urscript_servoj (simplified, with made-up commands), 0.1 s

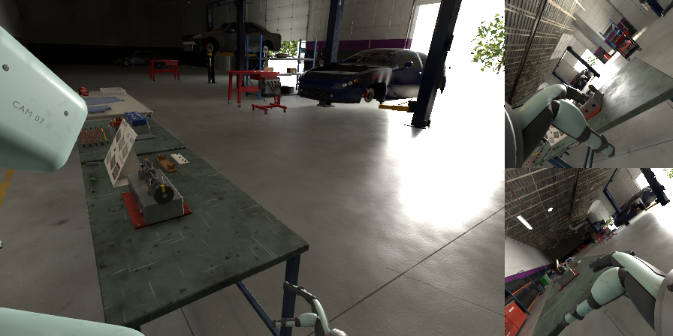R joints -6 73 -23 111 23 35 98, 402 -275 149, 21 98 -5, 98 -20 9, 81, tips 13 -10 103, 18 89 104, 3 90 105. L joints -22 47 43 121 121 -67 -24, 355 432 202, 44 -25 -86, -75 43 -50, 81, tips 13 10 103, 18 -89 104, 3 -89 105. Torso joints 228. Base. Camera -60 -260 666, 92 12 -38, 14 -99 2
right: servoj([-0.1114, 1.2751, -0.4073, 1.9430, 0.4054, 0.6121, 1.7036])
right: rq_move(0)
right: set_thumb([0.013, -0.010, 0.103])
right: set_index([0.018, 0.089, 0.104])
right: set_middle([0.003, 0.090, 0.105])
left: servoj([-0.3833, 0.8176, 0.7418, 2.1041, 2.1057, -1.1673, -0.4134])
left: rq_move(0)
left: set_thumb([0.013, 0.010, 0.103])
left: set_index([0.018, -0.089, 0.104])
left: set_middle([0.003, -0.089, 0.105])
set_torso([0.228])
set_base([0.000, 0.000, 0.0000])

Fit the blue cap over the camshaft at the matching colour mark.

right: servoj([-0.1096, 1.2756, -0.4090, 1.9406, 0.4042, 0.6141, 1.7048])
left: servoj([-0.3828, 0.8184, 0.7408, 2.1055, 2.1034, -1.1661, -0.4112])
left: set_thumb([0.013, 0.009, 0.104])
left: set_index([0.018, -0.088, 0.105])
set_base([-0.016, 0.038, -0.0297])
